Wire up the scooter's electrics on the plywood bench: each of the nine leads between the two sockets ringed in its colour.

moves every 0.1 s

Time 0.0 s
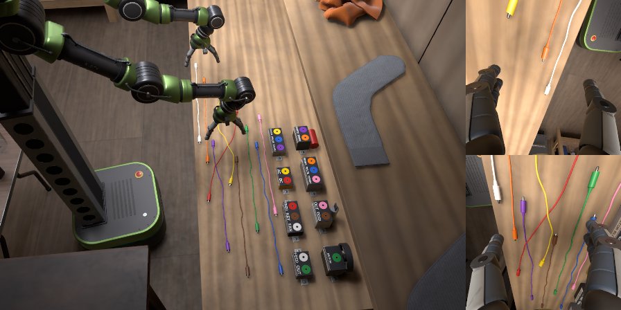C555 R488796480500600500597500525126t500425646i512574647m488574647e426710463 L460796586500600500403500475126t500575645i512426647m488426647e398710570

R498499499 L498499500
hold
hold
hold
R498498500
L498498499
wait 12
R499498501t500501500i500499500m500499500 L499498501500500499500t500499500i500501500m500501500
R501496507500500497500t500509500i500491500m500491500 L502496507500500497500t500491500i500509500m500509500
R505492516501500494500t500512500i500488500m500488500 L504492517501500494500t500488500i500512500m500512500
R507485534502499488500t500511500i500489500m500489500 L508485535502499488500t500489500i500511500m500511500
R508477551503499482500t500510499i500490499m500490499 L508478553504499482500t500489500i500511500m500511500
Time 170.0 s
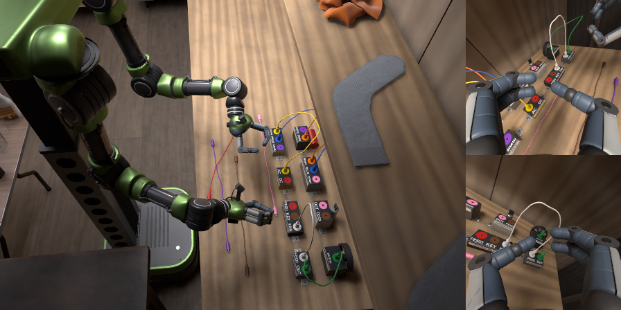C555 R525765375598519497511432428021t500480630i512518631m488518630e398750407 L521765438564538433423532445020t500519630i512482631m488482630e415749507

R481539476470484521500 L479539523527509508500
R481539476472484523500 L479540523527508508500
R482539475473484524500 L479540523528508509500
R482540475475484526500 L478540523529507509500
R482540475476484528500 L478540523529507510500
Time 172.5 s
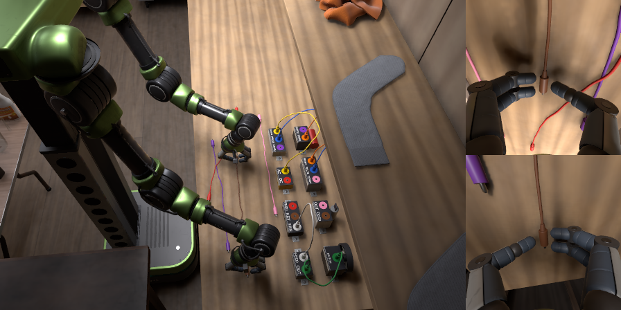C555 R508820349508600496599492508021t500480630i512518631m488518630e442743387 L500820463511599506401511496020t500519630i512482631m488482630e433743495

R500513502499501507500 L500513500
R499509502499501504500 L499510501
R498505501 L498506501499499502500
L499505501t500501501
Lt500502502
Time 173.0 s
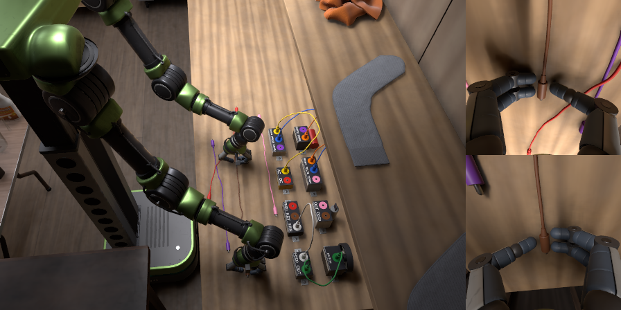C555 R507822349503600495600498507019t500482628i512518631m488518630e447741385 L499823462505600505400505494018t500517627i512482631m488482630e439739493

Rt500502501i500496500m500496500 Lt500499502i500504500m500504500
Rt500503501i500495500 Lt500498502i500505500m500505500
Ri500495500m500495500 Li500505500
R500503501t500503501i500495500m500495500 Lt500498502i500505500m500505500
Rt500503501i500495500m500495500 Lt500497502i500505500m500505500
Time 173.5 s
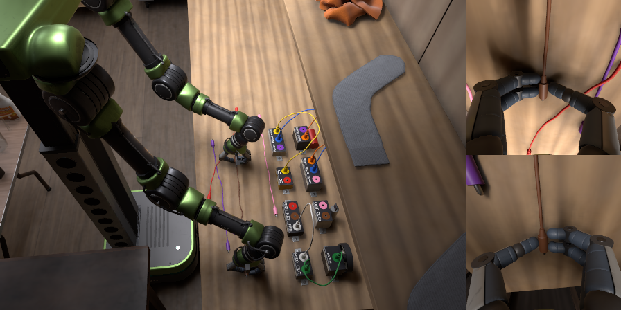C555 R507823349502600495600498507011t500485628i512513630m488513630e448741385 L499823462504600505400504494010t500515628i512488631m488487631e439739493

Rt500498501i500498500m500501500 Lt500500502i500505500m500502500
Rt500503499i500498498m500498498 Lt500502502i500501500
Rt500508496i500494496m500494496 Lt500497499i500503498m500504498
Rt500512493i500492495m500490495 Lt500492496i500506496m500508496
Rt500510494 Lt500488493i500509494m500510494
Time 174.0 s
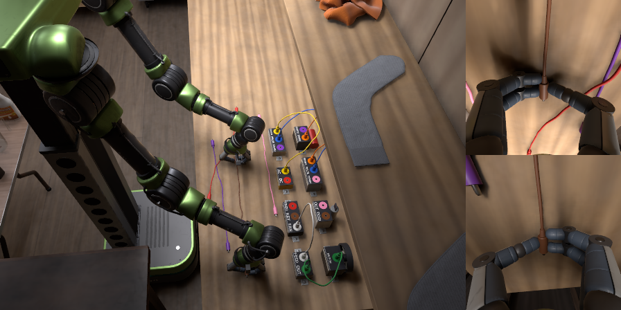C555 R508823349503600495600498507008t500487627i512512629m488512629e448741385 L499823462504600505400505494007t500514627i512490630m488489630e439739493

Ri500491496
Rt500509496
Lt500490495
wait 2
R498499501500500499500t500516490i500486493m500486492 L499500501501501498500t500484489i500514492m500514491
R498497502500500497500t500522482i500481488m500481487 L498497500501501497500t500478482i500519487m500520487
R497492502501500494500m500480487 L498493500501501494500t500478482i500520487
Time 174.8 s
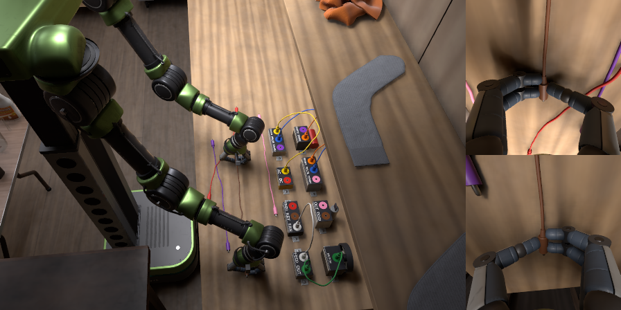C555 R508823349503600495600497507006t500488626i512511629m488511629e447741385 L499823462506600506400506494005t500512625i512490629m488489629e438740494

R497486503501500491500t500521484i500481488m500481488 L497487499500500491500
R497479504501500487500t500517489i500483490m500483490 L497481500498499489500t500480485m500521486
R498475506502501483500t500514492i500485492m500485492 L498477501494498489500
R501470509503503478500 L503473503488497490500
R506466511504505473500m500485491 L508470506481495491500
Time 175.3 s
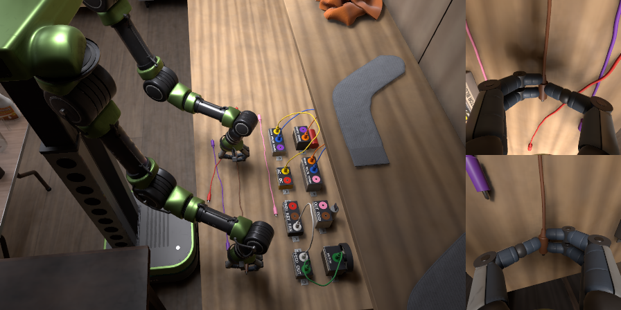C555 R508816351521598497598479505005t500489626i512511630m488511630e435746389 L500816462518598501402518492003t500510624i512491629m488489630e429745498

R509462514506508469500 L513467508476494490500
R512459515507510466500 L515464509473493490500
R512457517508511464500t500516489i500484490m500484490 L515461510472493488500
R512456517508512463500t500518487i500482488m500482488 L515459510471493486500
R512457517509513463500t500520484i500480486m500480486 L515458511472493485500
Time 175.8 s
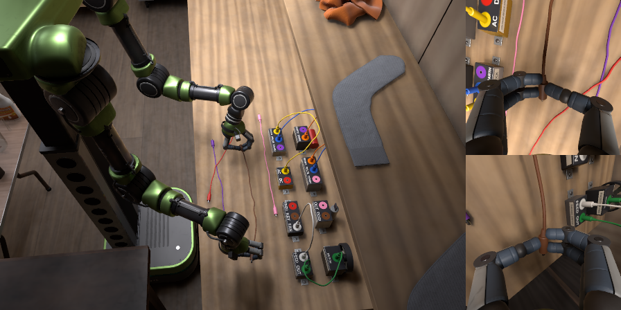C555 R514800357561579499579439490005t500489626i512511630m488511630e417750396 L506802464533590470406526476003t500510624i512491629m488489630e420748506

R513457517510514464500t500521483i500479486m500479486 L515457512473493484500
R514458518512514465500 L515457511474492483500
R514459519514514466500 L515457509475492483500
R513460520518514468500 L515459506476491483500
R513460522521514470500 L515461503476491485500
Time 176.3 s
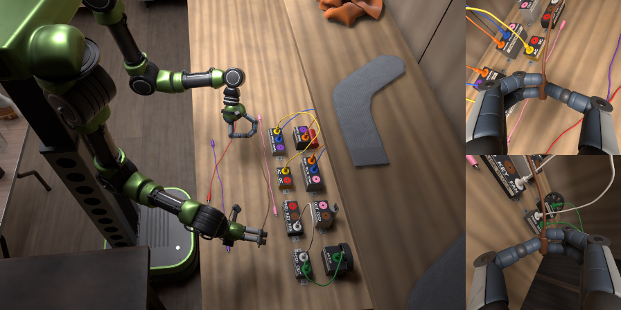C555 R520784364589544494540415467005t500489625i512511630m488511630e403751404 L512785467554566447416533456003t500510624i512491629m488489630e411750510

R513461523525514472500 L515463500477490486500
R513462523527514474500 L514464499477489488500
R513462523529514477500t500520485 L514464499478488489500
R512463525530514479500 L513465498478488489500
R511465529529513482500 L513467494480488490500
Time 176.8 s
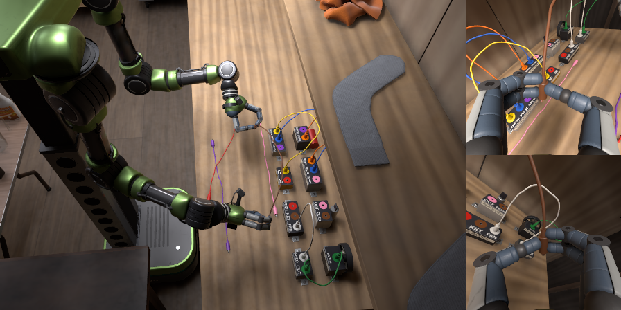C555 R526768372598515486502425433005t500489625i512511630m488511630e395750408 L519771467571538440430529435003t500510624i512491629m488489630e406751511

R510468534528513485500 L513468487482488490500
R508470541526512487500 L513471477483489491500
R507473547524511488500 L513472469485490492500
R506474552524509489500 L513474463485490493500
R506474554525507489500 L512474461486490494500
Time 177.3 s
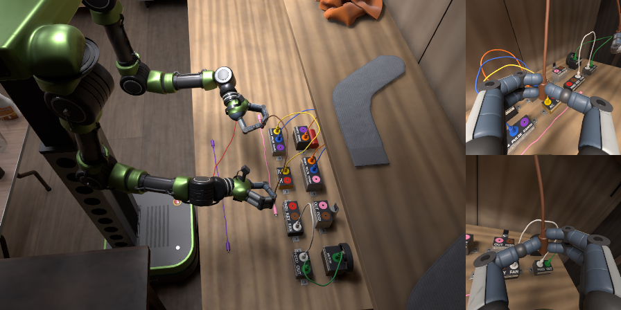C555 R530756388596505473478454414005t500489625i512511630m488511630e388749406 L525759458582516446443520420003t500510624i512491629m488489630e403751511

R506475555527506489500 L511475460486490495500
R505475553527504489500 L510475462486490496500
R504479545524502491500 L507480469488492497500
R502484533518501493500t500518489i500481487m500481487 L505485477491494498500
R501490520511500496500t500515492i500484489m500484489 L502491487
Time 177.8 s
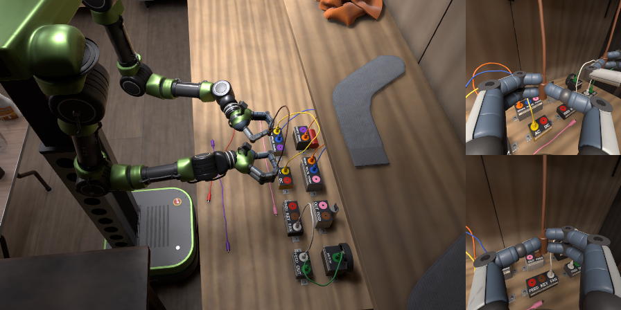C555 R532748406595503468468488406005t500489626i512511630m488511630e388749400 L529750445589503455455508411003t500510624i512491629m488489630e405751509

Rt500513493i500485490m500485490 L500495493
Rt500514492
hold
hold
R499499501
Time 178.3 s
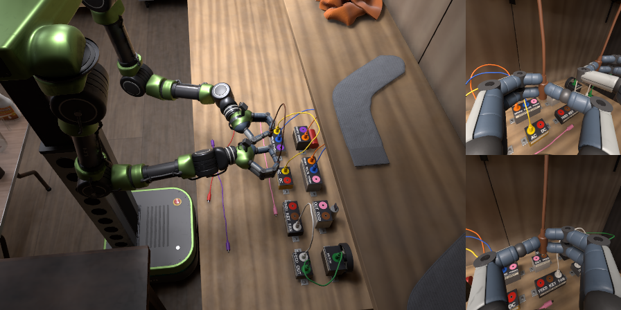C555 R533747409595503468468493405006t500488627i512510630m488510630e389749399 L530749443590502456456506410003t500510624i512491629m488489630e405751509

hold
hold
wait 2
R499502500e500504500 L499503501e500504500
R499508500e500509500 L499508501e500509500
R499516500e500517500 L499516500e500517500
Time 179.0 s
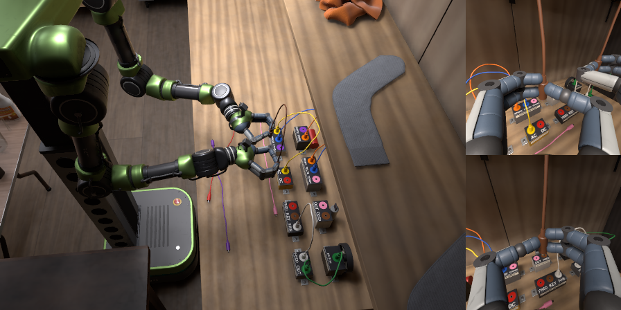C555 R533747409595503468468493405006t500488627i512510630m488510630e389750399 L530750443590502456456507411003t500510624i512491629m488489630e405752509

R499523500e500523500 L499523500e500523500
R499530500e500527500 L499530500e500527500
R499533500e500529500 L499533500e500529500
R499532500e500529500 L499532500e500529500
R498530500e500529500 L499530500e500529500
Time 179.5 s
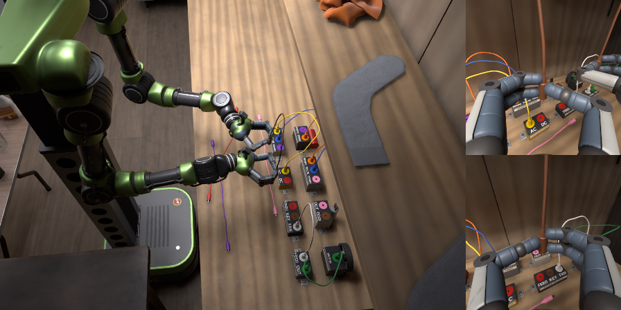C555 R533759409595503468468493405006t500488627i512510630m488510630e389760399 L530761443590502456456506411003t500510624i512491629m488489630e405761509

R498529500e500529500 L499528500e500529500
R499529501e500529500 L499528500e500529500
R499529501e501529500 L499529500e500529500
R499529501e501529500 L499529501e500529500
R499528500e500529500 L499528501e500529500
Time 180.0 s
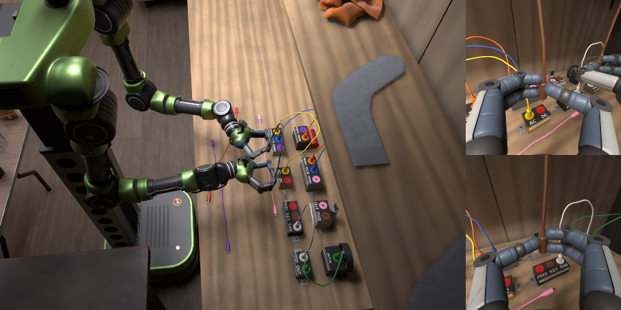C555 R533770409595503468468493405006t500488627i512510630m488510630e389771399 L530773443590502456456506411003t500510624i512491630m488489630e405773509

R499528500e500529500 L499527501e500529500
R499528500e500529500 L498527500e500529500
R499527500e500529500 L499527500e500529500
R499528500e500529500 L499528500e500529500
R499527500e500529500 L499528500e500529500
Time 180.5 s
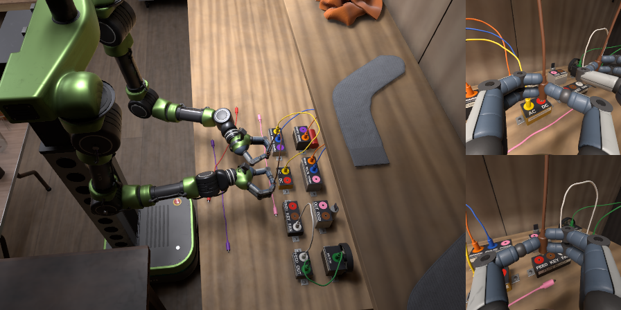C555 R533781409595503468468493405006t500488627i512510630m488510630e389782399 L530784443590502456456506411003t500510624i512491630m488489630e405784509

R499524500e500529500 L499525500e500529500
R499519500e501526500 L499519500e500526500
Re501518500 Le500518500
hold
hold
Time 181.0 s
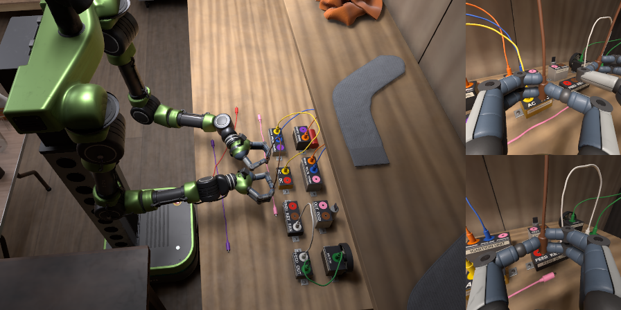C555 R533788409595503468469493405006t500488627i512510630m488510630e389791399 L530791443590502456456507411003t500510624i512491630m488489630e405793509

hold
hold
hold
R504501499
R511501496
R524503492500500501500
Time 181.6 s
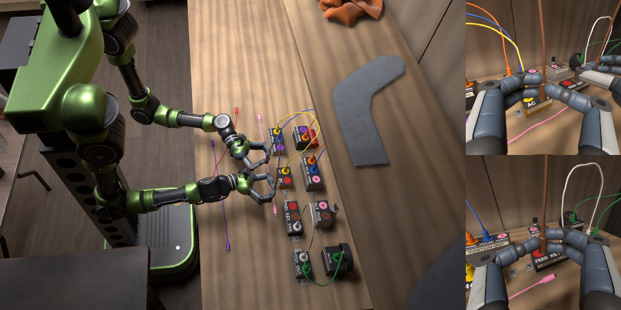C555 R535789408595503468469493405006t500488627i512510630m488510630e390791399 L530791443590502456456507411003t500510624i512491630m488489630e405793509

R536505488
R546507485499500501500
R551508483499500501500
R554508482t500516490i500484489m500484489
R555507481t500518488i500482487m500482488
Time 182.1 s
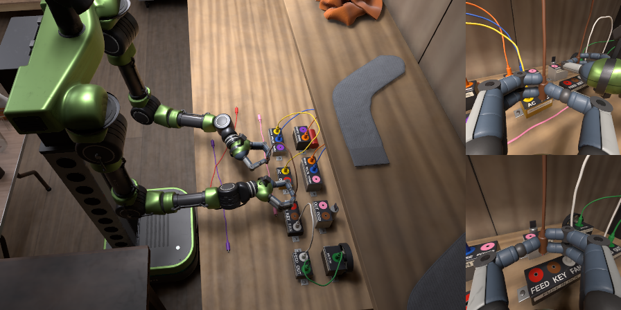C555 R553792402595503468469492405005t500488627i512510630m488510630e406793401 L530791443590502456456506411003t500510624i512491630m488489630e405793509

R555507481499500500500t500521485i500480485m500480486
R555507481t500521484i500479484m500480485
R553507482
R550507483500500499500
R540505487t500523481i500479487m500480487
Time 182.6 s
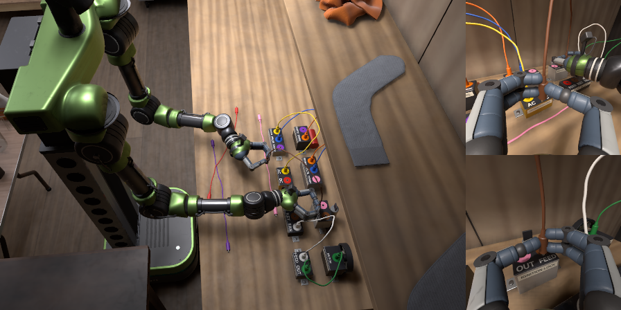C555 R574795395595502468468491406005t500489626i512510630m488510629e428791401 L530791443590502456456506411003t500510624i512491630m488489630e405793509

R529504490t500522482i500480487
R516502494t500519486i500483490m500483490
R507500497t500516489i500485491m500485491
hold
hold
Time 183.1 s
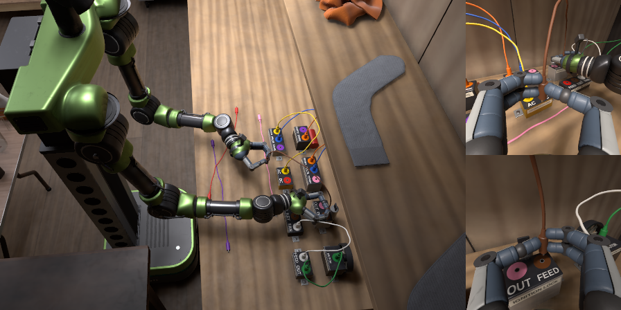C555 R580796393595502468468491405005t500489626i512511630m488511630e435789400 L530791443590502456456507411003t500510624i512491630m488489630e405793509

hold
hold
hold
R499503502
R499506503
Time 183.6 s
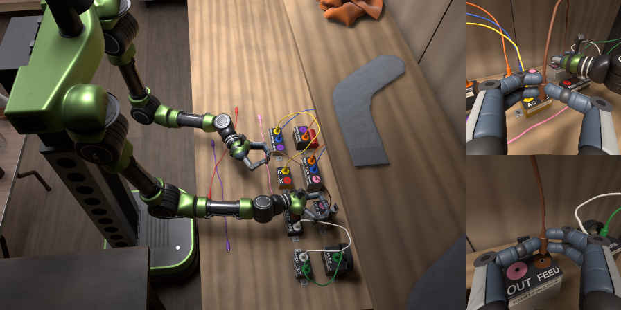C555 R580796393595502468468491405005t500489626i512511630m488511630e436789400 L530791443590502456456507411003t500510624i512491630m488489630e405793509

R499508502
R499508501
R500507500
R501507500
R500508500
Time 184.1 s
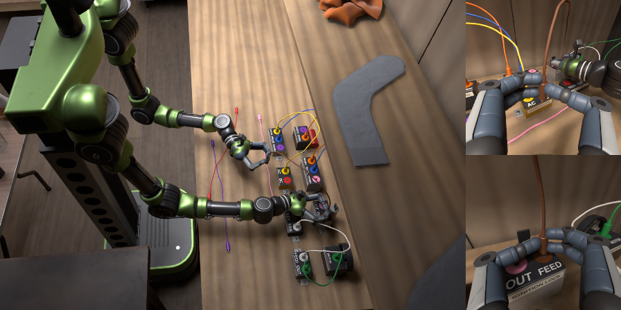C555 R581800393595502468469491405005t500489626i512511630m488511630e436789400 L530791443590502456456507411003t500510624i512491630m488489630e405793509

R499509501
R497511501
R497514501t500518487i500482489m500483489
R496517501t500520484i500480487m500481487
R496519501t500522481i500478485m500479485
